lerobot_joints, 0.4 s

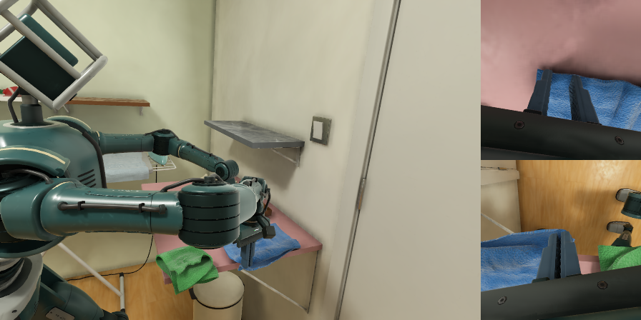R joints 97 35 -107 91 96 -77 -54, 499 -169 40, 0 -1 -100, -95 -31 0, 3. L joints 88 16 -97 77 90 -81 -35, 517 48 23, 0 -1 -100, 100 -9 1, 23. Torso joints 331. Base. Camera 197 -732 490, 41 88 -26, 91 -41 7
{"right_j1.pos": 97.5, "right_j2.pos": 35.3, "right_j3.pos": -107.5, "right_j4.pos": 91.1, "right_j5.pos": 95.9, "right_j6.pos": -77.2, "right_j7.pos": -53.8, "right_grip.pos": 3, "left_j1.pos": 88.1, "left_j2.pos": 16.5, "left_j3.pos": -97.5, "left_j4.pos": 77.0, "left_j5.pos": 90.0, "left_j6.pos": -81.4, "left_j7.pos": -34.8, "left_grip.pos": 21, "t1.pos": 331.2, "forward.pos": 0.0, "left.pos": 0.0, "turn_left.pos": 0.0}

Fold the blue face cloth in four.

{"right_j1.pos": 97.5, "right_j2.pos": 35.4, "right_j3.pos": -107.5, "right_j4.pos": 91.1, "right_j5.pos": 95.9, "right_j6.pos": -77.2, "right_j7.pos": -54.0, "right_grip.pos": 0, "left_j1.pos": 88.1, "left_j2.pos": 16.3, "left_j3.pos": -97.4, "left_j4.pos": 77.1, "left_j5.pos": 90.0, "left_j6.pos": -81.4, "left_j7.pos": -34.5, "left_grip.pos": 31, "t1.pos": 331.3, "forward.pos": 0.0, "left.pos": 0.0, "turn_left.pos": 0.0}
